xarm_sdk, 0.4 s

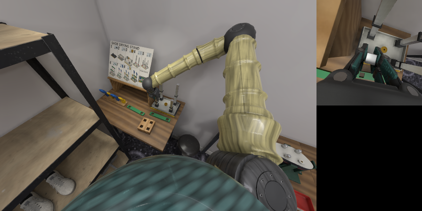R 719 -292 136, 29 -36 -89, -79 -61 0, 19. Base. Head -25 48. Camera 122 -33 753, 61 -28 -74, -41 -91 0
arm.set_servo_cartesian([718.9, -291.8, 135.5, -179.8, -27.6, -52.2])
arm.set_gripper_position(142)
base.move(0.0, 0.0, 0.0)
head.move(-24.5, 48.1)

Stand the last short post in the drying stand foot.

arm.set_servo_cartesian([718.9, -292.3, 131.2, -179.7, -27.5, -52.2])
arm.set_gripper_position(68)
head.move(-24.4, 48.1)
